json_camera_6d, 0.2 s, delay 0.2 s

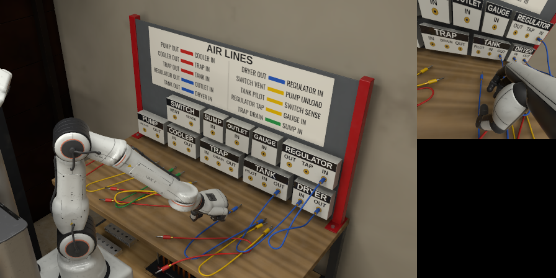R -5 289 1741, -11 61 78, 87 -31 37, 22, tips 24 36 155, 24 97 157, 9 61 106, -14 57 94, -30 55 84. Base. Camera 1251, 0 -85 -53
{"arm": {"position": [-0.005, 0.289, 1.741], "rotation": [-0.472, -0.725, 0.501, 0.874, -0.312, 0.373], "gripper": 0.022, "thumb": [0.024, 0.036, 0.155], "index": [0.024, 0.097, 0.157], "middle": [0.009, 0.061, 0.106], "ring": [-0.014, 0.057, 0.094], "little": [-0.030, 0.055, 0.084]}, "base": [0.000, 0.000, 0.000]}

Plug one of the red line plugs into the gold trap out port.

{"arm": {"position": [-0.066, 0.310, 1.723], "rotation": [-0.678, -0.654, 0.335, 0.690, -0.410, 0.597], "gripper": 0.022, "thumb": [0.024, 0.036, 0.155], "index": [0.024, 0.097, 0.157], "middle": [0.009, 0.061, 0.106], "ring": [-0.015, 0.057, 0.093], "little": [-0.030, 0.055, 0.084]}, "base": [0.000, 0.000, 0.000]}
